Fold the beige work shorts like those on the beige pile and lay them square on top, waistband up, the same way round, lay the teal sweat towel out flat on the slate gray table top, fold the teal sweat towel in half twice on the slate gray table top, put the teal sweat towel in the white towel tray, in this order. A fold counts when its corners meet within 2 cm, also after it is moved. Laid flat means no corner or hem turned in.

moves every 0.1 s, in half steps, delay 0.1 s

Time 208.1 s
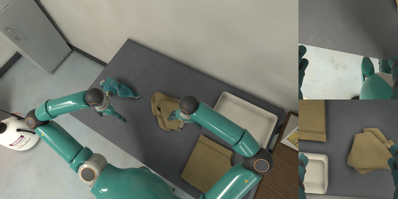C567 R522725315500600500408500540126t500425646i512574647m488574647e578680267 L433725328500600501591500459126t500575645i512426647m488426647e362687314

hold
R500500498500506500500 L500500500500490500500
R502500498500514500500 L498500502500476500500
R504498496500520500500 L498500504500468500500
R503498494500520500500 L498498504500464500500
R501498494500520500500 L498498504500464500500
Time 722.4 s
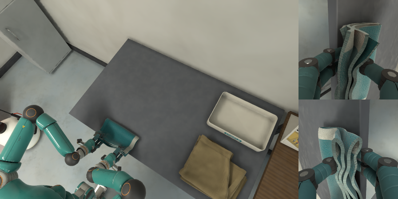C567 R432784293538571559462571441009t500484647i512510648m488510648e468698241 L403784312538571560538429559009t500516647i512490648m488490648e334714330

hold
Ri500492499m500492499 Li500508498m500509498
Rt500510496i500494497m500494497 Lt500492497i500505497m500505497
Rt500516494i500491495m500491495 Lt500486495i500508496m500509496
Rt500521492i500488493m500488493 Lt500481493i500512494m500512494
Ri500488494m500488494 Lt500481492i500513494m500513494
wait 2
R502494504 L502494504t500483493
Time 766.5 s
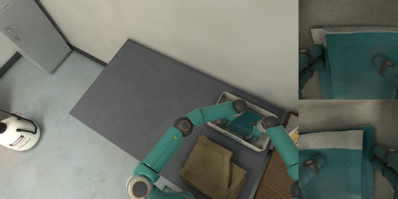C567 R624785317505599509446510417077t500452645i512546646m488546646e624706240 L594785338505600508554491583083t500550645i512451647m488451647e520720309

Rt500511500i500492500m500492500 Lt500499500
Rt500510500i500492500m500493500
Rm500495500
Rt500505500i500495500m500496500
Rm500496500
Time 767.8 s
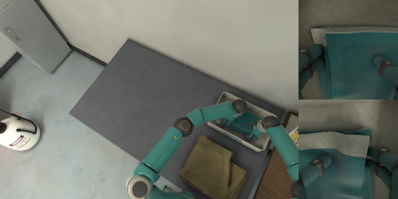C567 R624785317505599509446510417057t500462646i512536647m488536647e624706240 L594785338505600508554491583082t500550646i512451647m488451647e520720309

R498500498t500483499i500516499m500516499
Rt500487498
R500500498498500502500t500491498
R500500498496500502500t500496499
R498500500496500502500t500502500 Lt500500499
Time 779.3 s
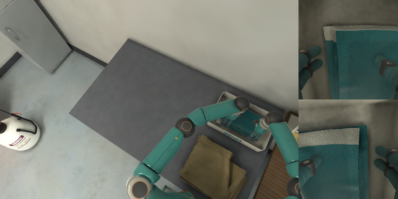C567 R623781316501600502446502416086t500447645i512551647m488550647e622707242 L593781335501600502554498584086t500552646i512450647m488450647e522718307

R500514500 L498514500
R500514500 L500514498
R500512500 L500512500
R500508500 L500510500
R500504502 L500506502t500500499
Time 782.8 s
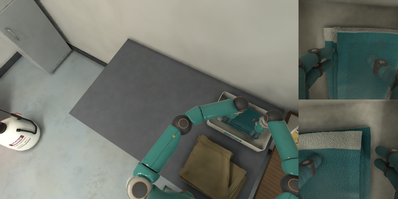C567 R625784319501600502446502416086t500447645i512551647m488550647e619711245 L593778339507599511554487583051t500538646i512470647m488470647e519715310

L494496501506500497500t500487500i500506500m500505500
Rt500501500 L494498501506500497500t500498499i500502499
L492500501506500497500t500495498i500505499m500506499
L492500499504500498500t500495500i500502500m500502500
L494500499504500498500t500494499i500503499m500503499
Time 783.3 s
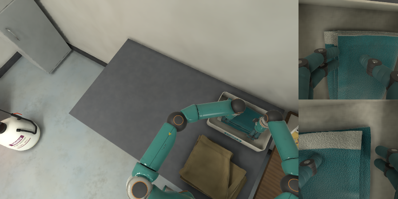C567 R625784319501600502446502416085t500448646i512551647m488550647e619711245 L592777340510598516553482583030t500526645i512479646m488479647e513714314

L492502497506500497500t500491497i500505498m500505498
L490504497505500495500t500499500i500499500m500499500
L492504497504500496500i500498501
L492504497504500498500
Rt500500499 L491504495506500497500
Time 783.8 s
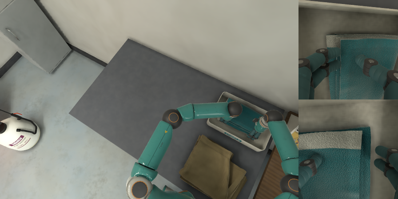C567 R625784319501600502446502416085t500448646i512551647m488550647e619711245 L589778339513597520553476582024t500521645i512480646m488480646e508713317

L491504495506500497500
L493504495504500498500
Rt500499500 L496504496504500498500
L496504498504500498500
L498506498504500498500
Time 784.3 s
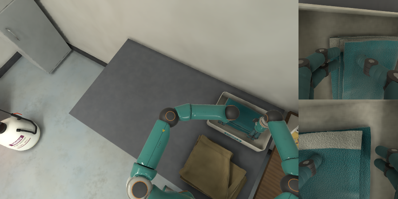C567 R625784319501600502446502416086t500448645i512551647m488550647e619711245 L588779338516596524552471580025t500522645i512479646m488479646e504712318

L500508500
L500512500
Rt500500501 L500512500
L500512500
L500510500
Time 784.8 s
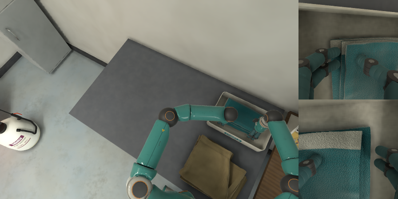C567 R625784319501600502446502416086t500448645i512551647m488550647e619711245 L587781338516595525552470580025t500522645i512479646m488479646e504713319

L500508500
hold
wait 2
L500502500
L500504500
Rt500500499 L500506498
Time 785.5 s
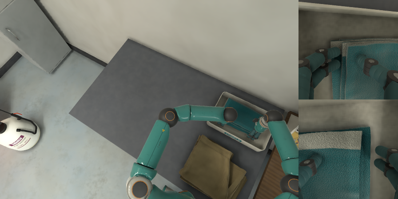C567 R625784319501600502446502416086t500448646i512551647m488550647e619711245 L587783338517595525552470580025t500522645i512479646m488479646e504715319

L500508498
L500508498
L498508498
L498506498e500496500
L498506500
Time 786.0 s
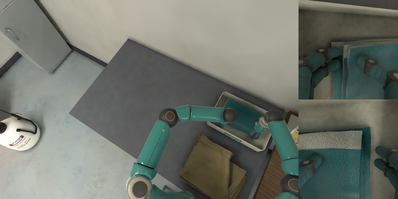C567 R625784319501600502446502416085t500448645i512551647m488550647e619711245 L587785337517595525552470580025t500522645i512479646m488480646e504715319

hold
L500504500
Rt500501501 Lm500498501
hold
Lt500494500i500498501
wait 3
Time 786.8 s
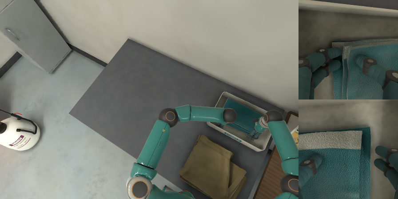C567 R625784319501600502446502416085t500448646i512551647m488550647e619711245 L587785337517595525552470580022t500519646i512480646m488480646e504715319

hold
hold
Rt500500499
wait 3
Lt500493500
Rt500500501
Lt500492499
Lt500493499
hold
Lt500496499
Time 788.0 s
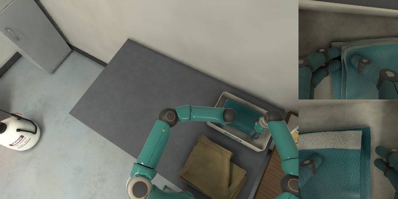C567 R625784319501600502446502416085t500448646i512551647m488550647e619711245 L587785337517595525552470580014t500511646i512480647m488480646e504715319

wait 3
L500500500
L500496500
L500492500
L500486500
L500484500
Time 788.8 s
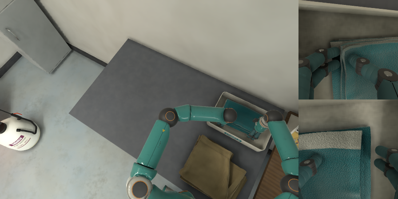C567 R625784319501600502446502416085t500448646i512551647m488550647e619711245 L587783337516595525552470580013t500509645i512479647m488479647e504714319

Rt500499499 L500484500
L500486500
L500490500
hold
hold
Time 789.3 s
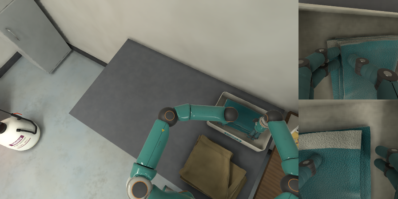C567 R625784319501600502446502416086t500447645i512551647m488550647e619711245 L587780337516595525552470580012t500508645i512479647m488479647e503712319

hold
hold
Rt500500501
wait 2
L500504500496500502500
L500506500491500505500
L502506500489500507500
L504508498491500507500
Rt500501500 L502510498495500505500
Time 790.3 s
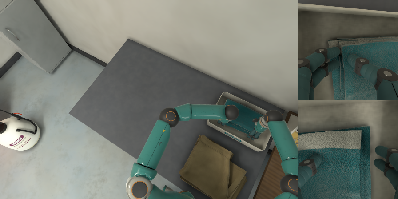C567 R625784319501600502446502416086t500448646i512551647m488550647e619711245 L587781337513597519553477582012t500508645i512479647m488479647e506714318

L500510500
L500510502
L500512502
L500512500
Rt500500499 L500508500
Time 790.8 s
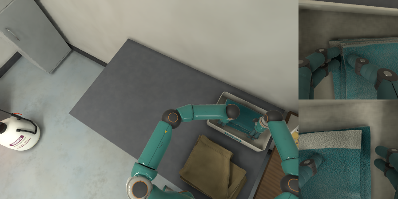C567 R625784319501600502446502416085t500448646i512551647m488550647e619711245 L587784337511598518553479582012t500508645i512479647m488479647e507715317

L500506500
hold
hold
L500496500
L500488500
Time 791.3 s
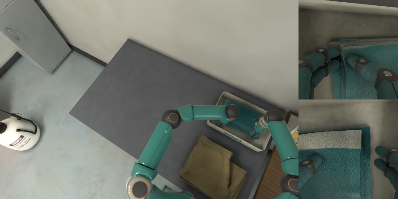C567 R625784319501600502446502416085t500448645i512551647m488550647e619711245 L587784337511598518553479582012t500507645i512479647m488479647e507716317

Rt500500501 L500484500
L500484500
L500490500
L500496500
hold
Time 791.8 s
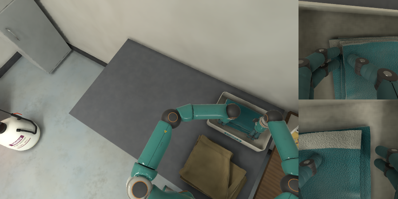C567 R625784319501600502446502416085t500448646i512551647m488550647e619711245 L587781337511598518553479582012t500507645i512479647m488479647e507714317

hold
L500500498t500514501i500501500m500501500
L498502498
L498502496
L498504496
L500504498502500498500
L500504498
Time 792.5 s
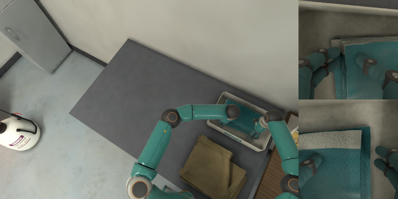C567 R625784319501600502446502416085t500448646i512551647m488550647e619711245 L587782336511598518553479582025t500521646i512479647m488480647e506714318

L498506498
L498510500
Rt500500499 L500512500
L502512500
L500510500
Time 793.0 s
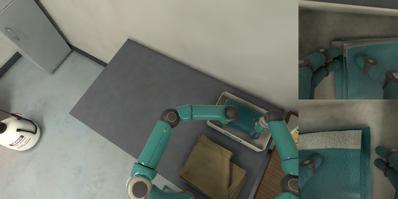C567 R625784319501600502446502416085t500448646i512551647m488550647e619711245 L587784336512598519553478582025t500521646i512479647m488480647e506715318

L500510500
hold
Rt500500501
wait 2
Lt500500499i500504501m500504501
hold
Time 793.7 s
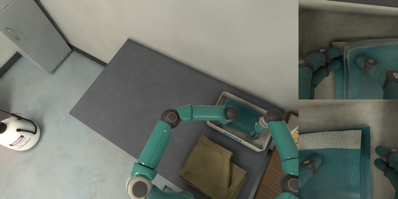C567 R625784319501600502446502416086t500448646i512551647m488550647e619711245 L587785336512597519553478582024t500521646i512480647m488481647e506716318

Li500504501m500504501
Li500505500m500505500
Li500506500m500505500
Li500506499m500506499
Li500506499m500506499
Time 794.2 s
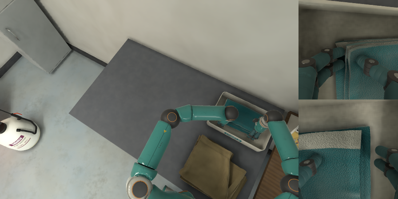C567 R625784319501600502446502416086t500448646i512551647m488550647e619711245 L587785336512597519553478582018t500522645i512487648m488487647e506716318

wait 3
Lt500499500i500506497m500506497
Rt500500499
hold
Li500504498m500504498
hold
hold
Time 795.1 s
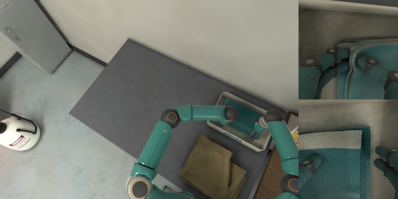C567 R625784319501600502446502416086t500448645i512551647m488550647e619711245 L587785336512597519553478582011t500523645i512495644m488495644e506716318

Rt500501501
hold
hold
Lt500495500
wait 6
Rt500499500
hold
hold
L500500500
L500496500
L500492500
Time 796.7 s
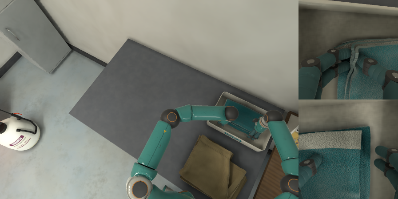C567 R625784319501600502446502416086t500448646i512551647m488550647e619711245 L587785336512597519553478582007t500521646i512497644m488496644e506716318

L500490500
Rt500500499 L500488500
L500488502
L500488502
L500492502
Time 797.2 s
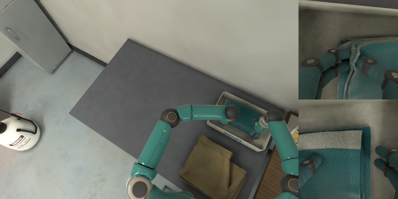C567 R625784319501600502446502416085t500448645i512551647m488550647e619711245 L587782336512598518553478582006t500519646i512497644m488496644e506714318

L500496500
Rt500500501
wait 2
Lm500494502
hold
Lm500494501
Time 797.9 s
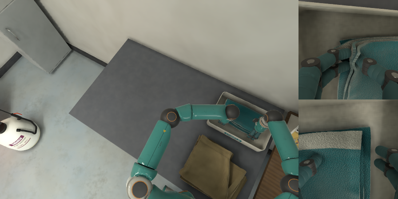C567 R625784319501600502446502416085t500448646i512551647m488550647e619711245 L587781336512598519553478582006t500519646i512497644m488496644e506714318

Lm500494501
Lm500494501
Lm500494501
Lm500494501
Lm500494501
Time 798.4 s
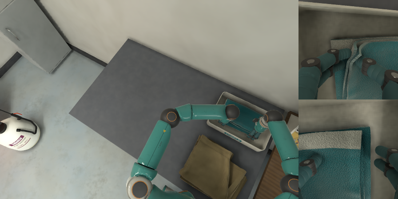C567 R625784319501600502446502416085t500448646i512551647m488550647e619711245 L587781336512598519553478582010t500519646i512497644m488486646e506714318

hold
hold
Lm500507498
hold
hold
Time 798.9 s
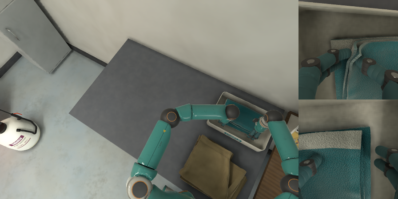C567 R625784319501600502446502416085t500448646i512551647m488550647e619711245 L587781336512598519553478582010t500518645i512497644m488486646e506714318

Lm500506499
Rt500500499 Lm500506499
Lm500506499
Lm500506498
Lm500505499
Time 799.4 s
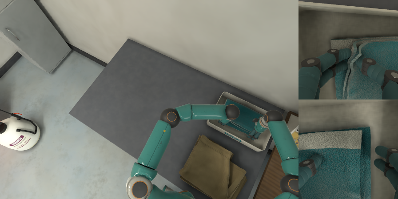C567 R625784319501600502446502416085t500448645i512551647m488550647e619711245 L587781336512598519553478582006t500518645i512497644m488494644e506714318

hold
Rt500500501
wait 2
R500496500
R500492500
R500488500
R500486500e496484502 L500498500
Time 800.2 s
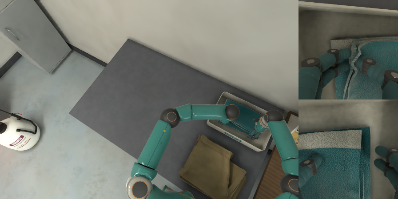C567 R625783319501600502446502416085t500448646i512551647m488550647e619710245 L587781336512598519553478582005t500518645i512497644m488496644e506714318

R500486500e496484502
R500490500e498492502
R500494500
R500496500 L500498498
R500498500 L498498498
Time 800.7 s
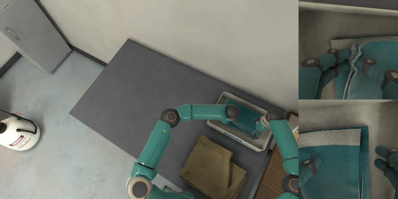C567 R625780319501600502446502416085t500448646i512551647m488550647e619708245 L587781336512598519553478582005t500518645i512497644m488496644e505714318

L496498498
L496498496
R500500500 L496498496
R500498500 L496498496
L496498496
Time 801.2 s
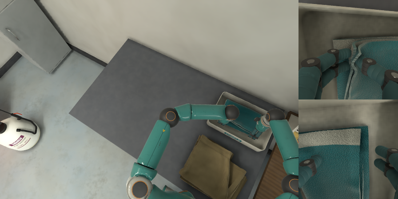C567 R625780319501600502446502416085t500448646i512551647m488550647e619708245 L586780335512598519553478582005t500519645i512497644m488496644e504713318

L496498496
hold
hold
hold
L498500498
L496500496
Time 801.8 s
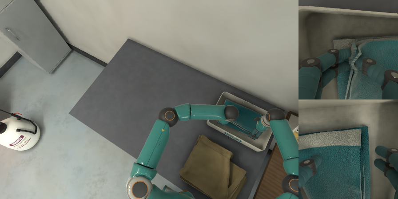C567 R625780319501600502446502416085t500448646i512551647m488550647e619708245 L585780335512598519553478582005t500519645i512497644m488496644e504713319

L496500496
L496500496
L496502496
L496504496
L498506496
